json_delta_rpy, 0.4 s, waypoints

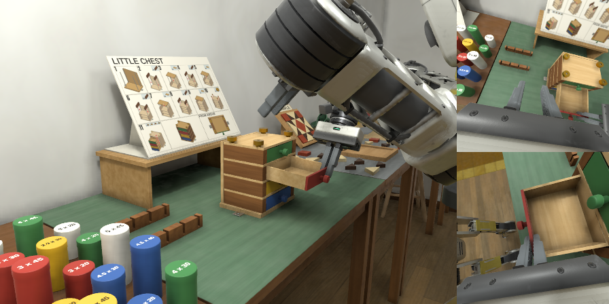R 344 -47 114, 6 50 -86, 100 -3 6, 5. L 369 186 292, 67 1 -74, 1 -100 0, 32. Base. Camera -13 825 383, 59 -77 -23, -80 -61 0

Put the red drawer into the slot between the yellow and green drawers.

{"right": {"position": {"x": 8.0, "y": -0.4, "z": 1.0}, "rotation": {"roll": 0.1, "pitch": -0.1, "yaw": 0.0}, "grip": 0.00}, "left": {"position": {"x": 0.0, "y": 0.2, "z": 0.1}, "rotation": {"roll": -0.3, "pitch": -0.2, "yaw": 0.0}}, "base": {"forward": -0.5, "left": 0.0, "turn_left": 0.0}}
